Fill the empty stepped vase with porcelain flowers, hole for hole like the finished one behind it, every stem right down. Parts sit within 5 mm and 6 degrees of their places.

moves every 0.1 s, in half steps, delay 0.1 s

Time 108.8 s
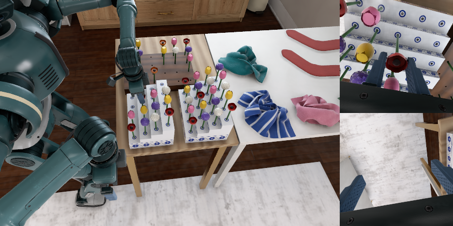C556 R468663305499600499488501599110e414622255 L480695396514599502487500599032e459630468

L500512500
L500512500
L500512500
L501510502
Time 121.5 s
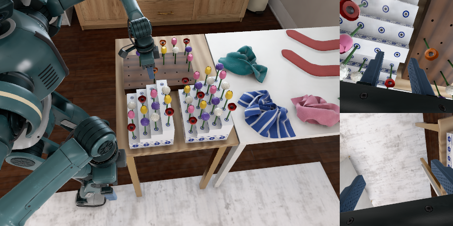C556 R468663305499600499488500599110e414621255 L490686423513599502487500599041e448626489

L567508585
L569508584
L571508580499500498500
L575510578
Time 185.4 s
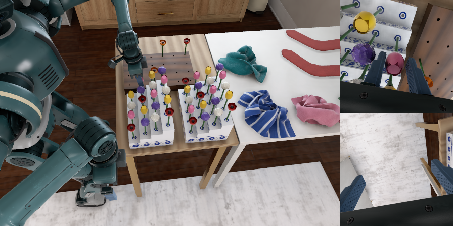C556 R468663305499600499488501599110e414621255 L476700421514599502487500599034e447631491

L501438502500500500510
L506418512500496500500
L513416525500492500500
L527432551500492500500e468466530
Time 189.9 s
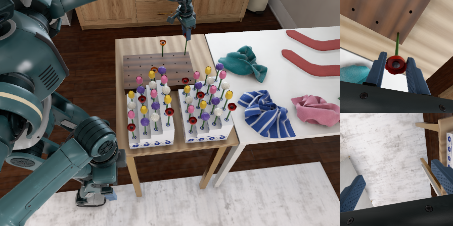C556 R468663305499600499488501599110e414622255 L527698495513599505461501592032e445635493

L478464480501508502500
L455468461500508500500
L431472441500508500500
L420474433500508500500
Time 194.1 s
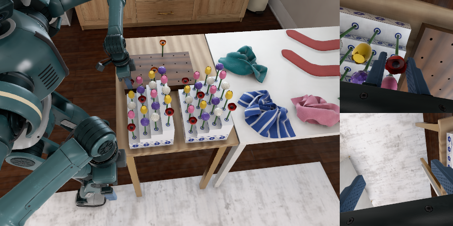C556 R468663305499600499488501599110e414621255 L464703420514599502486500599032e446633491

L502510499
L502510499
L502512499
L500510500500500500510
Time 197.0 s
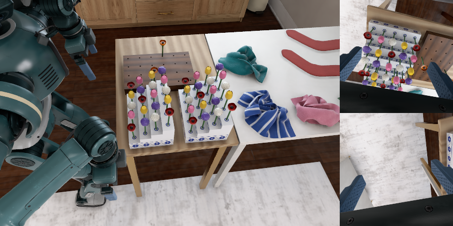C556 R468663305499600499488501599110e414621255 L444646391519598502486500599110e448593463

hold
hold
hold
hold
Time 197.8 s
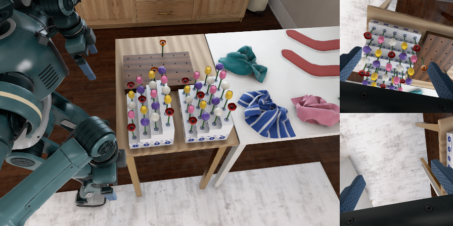C556 R468663305499600499488501599110e414621255 L444646391519598502486500599110e448594463

done
